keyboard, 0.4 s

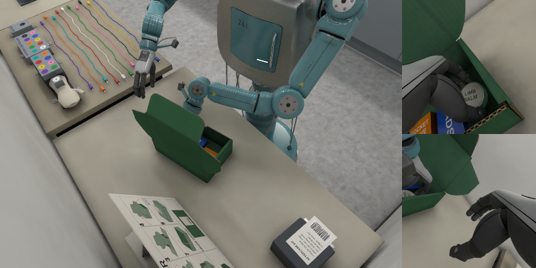R -255 760 759, -10 95 -29, -31 -31 -90, 67, tips 15 6 124, 21 88 126, 4 87 126. L -145 882 618, -7 100 5, 60 0 80, 50, tips 16 -14 124, 21 -78 125, 4 -79 125. Base. Camera 1700, -6 81 58, 100 8 0

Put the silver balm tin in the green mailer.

L> r3 z2 thumb -1 12 1 index 0 -8 1 middle 0 -5 1
